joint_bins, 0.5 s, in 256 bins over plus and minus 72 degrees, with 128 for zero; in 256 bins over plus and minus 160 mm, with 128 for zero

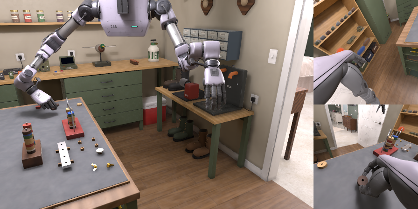R joints -22 53 86 97 -75 -70, 209 -452 57, -39 17 -91, 49 87 -5, 14, tips 15 27 125, 22 67 125, 5 43 69, -11 40 61, -27 38 55. L joints 24 25 91 25 -78 0, 592 425 254, 0 0 -100, -100 0 0, 96, tips 15 12 123, 26 -105 124, 5 -106 125, -16 -106 122, -40 -102 103. Torso joints 754. Base. Camera 1496 253 584, -93 -4 -36, -5 100 0

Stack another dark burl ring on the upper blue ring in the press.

136 126 150 119 135 168 0 128 128 128 128 127 128 128 129 127 128 129 127 128 128 128 128 128 128 128 128 128 255 128 128 128 128 128 128 128 128 128 128 128 128 128 128 128 128 128 128 128
